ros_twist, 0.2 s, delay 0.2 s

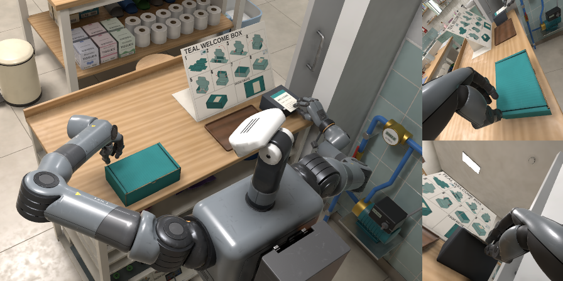R 519 -675 79, 87 -2 -50, 50 0 87, 0, tips 17 38 124, 24 54 125, 6 55 124, -13 52 122. L 582 117 167, -2 6 -100, -41 91 6, 20, tips 17 -29 123, 25 -65 125, 6 -65 125, -14 -65 121. Base. Camera -357 536 1357, 51 -45 -73, -57 -81 10

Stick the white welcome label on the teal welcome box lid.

right_twist: {linear: {x: -0.002, y: -0.003, z: 0.005}, angular: {x: 0.00, y: 0.00, z: 0.00}}
right_gripper: {position: 0.000}
right_thumb: {thumb_x: 0.000, thumb_y: 0.000, thumb_z: 0.000}
right_index: {index_x: 0.000, index_y: 0.000, index_z: 0.000}
right_middle: {middle_x: 0.000, middle_y: 0.000, middle_z: 0.000}
right_ring: {ring_x: 0.000, ring_y: 0.000, ring_z: 0.000}
left_twist: {linear: {x: 0.000, y: 0.000, z: 0.000}, angular: {x: 0.00, y: 0.00, z: 0.00}}
left_gripper: {position: 0.020}
left_thumb: {thumb_x: 0.000, thumb_y: 0.000, thumb_z: 0.000}
left_index: {index_x: 0.000, index_y: 0.000, index_z: 0.000}
left_middle: {middle_x: 0.000, middle_y: 0.000, middle_z: 0.000}
left_ring: {ring_x: 0.000, ring_y: 0.000, ring_z: 0.000}
cmd_vel: {linear: {x: 0.000, y: 0.000}, angular: {z: 0.00}}
